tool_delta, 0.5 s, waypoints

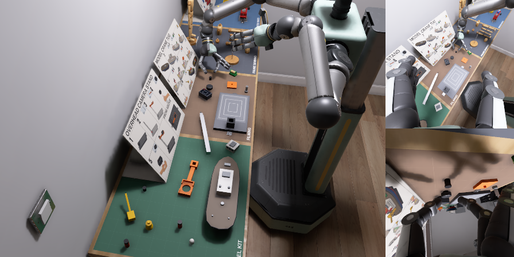R 109 1131 1552, 11 67 -73, 99 -9 6, 32, tips 0 -26 145, 23 100 131, 0 24 147, -23 102 129. L 235 727 1193, -37 64 67, 91 11 40, 126, tips 0 76 145, 23 -74 147, 0 -74 147, -23 -74 147. Base. Camera 1188, 1 72 70, 100 -1 0

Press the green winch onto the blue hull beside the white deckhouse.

R494505494497505498505t500497500i500503497m500503500r500500500 L500499500 B500500500
